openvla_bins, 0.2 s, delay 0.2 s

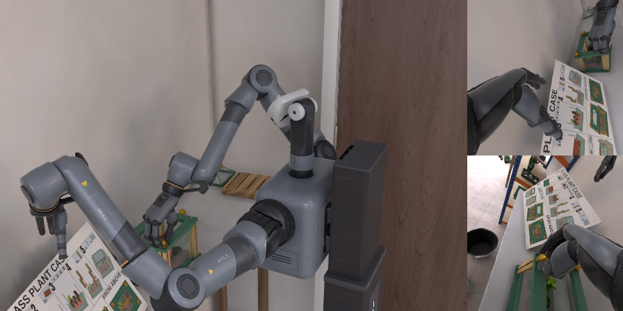R -201 243 1599, 3 92 39, -71 29 -64, 15, tips 15 30 123, 25 61 125, 6 61 124, -14 42 56. L -404 197 1305, 2 92 40, 37 36 -86, 96, tips 17 13 122, 29 -106 123, 6 -107 125, -18 -107 121. Camera 1015, -3 -92 -39

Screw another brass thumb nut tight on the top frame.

127 127 128 128 133 132 0 128 128 128 128 128 128 128 128 128 128 128 128 128 128 128 128 128 128 255 128 128 128 128 128 128 128 128 128 128 128 128
